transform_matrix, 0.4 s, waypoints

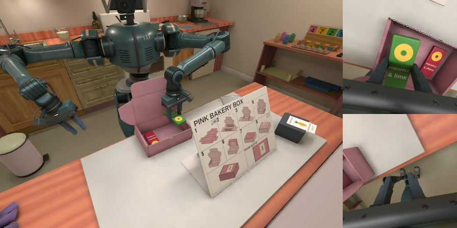R 436 -311 968, 3 35 -94, -6 -93 -35, 34. L 437 102 931, 0 1 -100, 34 -94 -1, 49. Base. Camera 1026 -99 1426, -75 24 -61, 31 95 -1
right matrix: 0.998 -0.062 0.031 0.436 -0.069 -0.934 0.351 -0.311 0.007 -0.352 -0.936 0.968; gripper: 0.034
left matrix: 0.940 0.342 0.003 0.437 0.342 -0.940 0.008 0.102 0.006 -0.006 -1.000 0.931; gripper: 0.049
base: 0.000 0.000 0.000

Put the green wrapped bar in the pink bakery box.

right matrix: 0.998 -0.062 0.030 0.436 -0.069 -0.934 0.352 -0.311 0.006 -0.353 -0.936 0.968
left matrix: 0.978 0.208 0.010 0.448 0.208 -0.978 -0.001 0.044 0.009 0.003 -1.000 0.934; gripper: 0.047
